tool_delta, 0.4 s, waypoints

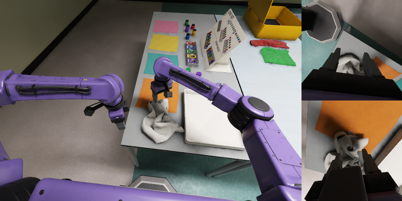R 52 574 429, 0 100 0, 89 0 46, 56. L -128 517 267, 0 100 0, -24 0 97, 61. Base. Head 6 54. Camera 683, 0 81 58, 100 0 0

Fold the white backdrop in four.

R505488541501501488493 L500500500 B500500500
